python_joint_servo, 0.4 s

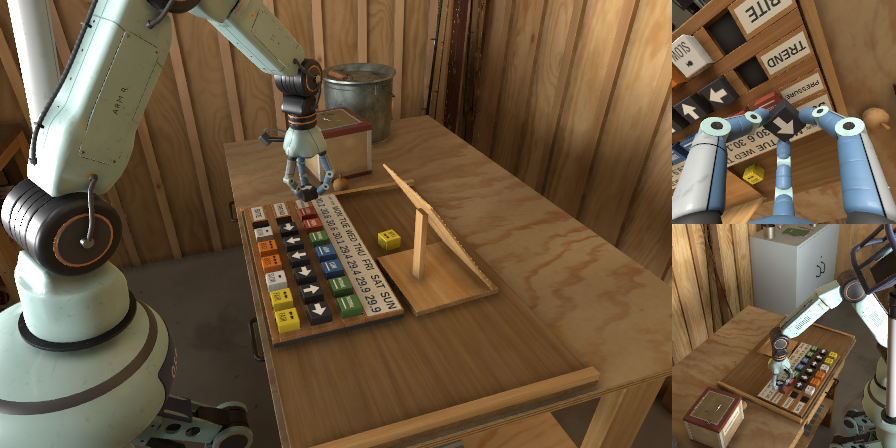R joints -36 21 104 -8 46 9, 374 279 100, 0 1 -100, 85 53 1, 39, tips 0 -27 147, 25 14 147, -24 14 147. Torso joints 211. Base. Camera 200 -645 586, 21 82 -53, 96 -27 -4
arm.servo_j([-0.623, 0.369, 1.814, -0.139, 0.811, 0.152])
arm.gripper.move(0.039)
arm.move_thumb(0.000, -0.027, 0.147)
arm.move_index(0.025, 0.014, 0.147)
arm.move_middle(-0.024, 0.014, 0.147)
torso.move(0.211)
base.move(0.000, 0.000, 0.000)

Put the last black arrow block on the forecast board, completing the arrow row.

arm.servo_j([-0.663, 0.280, 2.022, -0.168, 0.709, 0.520])
arm.gripper.move(0.024)
arm.move_thumb(0.000, -0.023, 0.146)
arm.move_index(0.019, 0.011, 0.145)
arm.move_middle(-0.018, 0.010, 0.145)
